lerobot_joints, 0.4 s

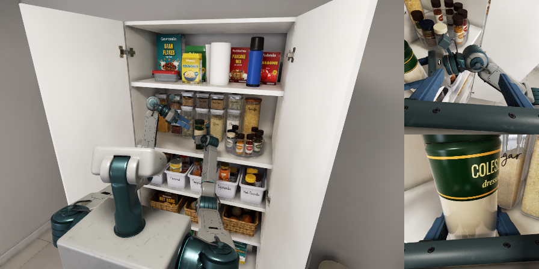R joints 68 -18 58 -156 54 -26, 900 77 1418, 77 61 -19, 62 -79 0, 62. L joints 82 0 77 -121 112 -21, 701 78 1560, 31 -79 -53, -93 -37 0, 88. Torso joints 885. Camera -310 -303 1903, 90 26 -35, 29 -96 2
{"right_j1.pos": 68.3, "right_j2.pos": -18.0, "right_j3.pos": 58.2, "right_j4.pos": -155.5, "right_j5.pos": 53.8, "right_j6.pos": -26.4, "right_grip.pos": 56, "left_j1.pos": 81.7, "left_j2.pos": 0.1, "left_j3.pos": 77.0, "left_j4.pos": -121.4, "left_j5.pos": 112.3, "left_j6.pos": -21.4, "left_grip.pos": 80, "t1.pos": 885.0}

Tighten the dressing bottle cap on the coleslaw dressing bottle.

{"right_j1.pos": 68.4, "right_j2.pos": -18.0, "right_j3.pos": 57.8, "right_j4.pos": -155.5, "right_j5.pos": 53.6, "right_j6.pos": -26.5, "right_grip.pos": 95, "left_j1.pos": 81.8, "left_j2.pos": 0.1, "left_j3.pos": 76.8, "left_j4.pos": -121.4, "left_j5.pos": 112.2, "left_j6.pos": -21.5, "left_grip.pos": 80, "t1.pos": 885.0}
